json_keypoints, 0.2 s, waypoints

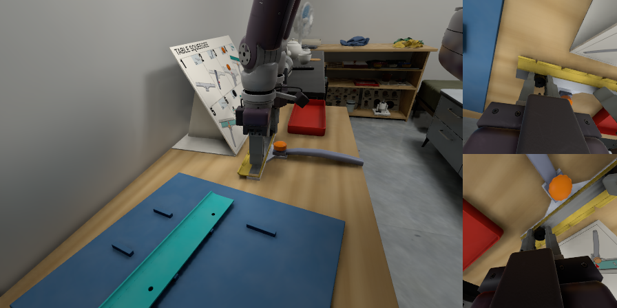R 456 -185 36, -1 0 -100, 37 93 0, 24. L 435 -37 36, 1 0 -100, 23 -97 0, 24. Base. Camera 261 425 314, 40 -78 -48, -90 -44 -4
{"right": {"points": [457.2, -185.3, 156.4, 448.4, -205.6, 36.5, 464.4, -165.2, 36.4]}, "left": {"points": [433.6, -36.6, 155.7, 439.9, -58.0, 35.8, 429.7, -15.7, 35.6]}, "base": [0.0, 0.0, 0.000]}

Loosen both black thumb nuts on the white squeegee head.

{"right": {"points": [457.1, -185.7, 156.4, 452.6, -204.4, 36.4, 459.8, -167.3, 36.3]}, "left": {"points": [433.6, -36.6, 155.8, 442.4, -53.8, 35.8, 427.0, -19.3, 35.7]}}
